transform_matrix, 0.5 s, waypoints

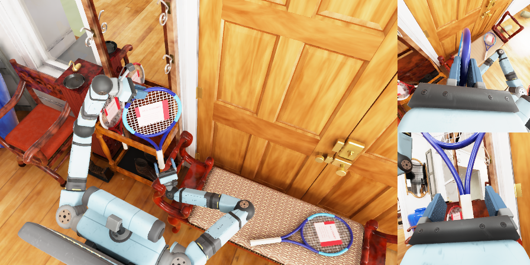R 487 26 1029, 53 53 66, 70 -71 0, 80. L 520 101 1513, 59 -59 -55, -71 -71 -1, 17. Camera -158 -450 2440, 53 23 -82, 42 -91 2
right matrix: -0.468 0.704 0.534 0.487 -0.464 -0.710 0.530 0.026 0.752 0.000 0.659 1.029; gripper: 0.080
left matrix: 0.389 -0.707 0.591 0.520 -0.395 -0.707 -0.586 0.101 0.832 -0.006 -0.554 1.513; gripper: 0.017

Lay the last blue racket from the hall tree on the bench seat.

right matrix: -0.472 0.703 0.531 0.531 -0.469 -0.711 0.524 0.071 0.746 -0.002 0.665 1.030; gripper: 0.062
left matrix: 0.387 -0.707 0.593 0.520 -0.393 -0.708 -0.587 0.101 0.834 -0.006 -0.551 1.514; gripper: 0.000
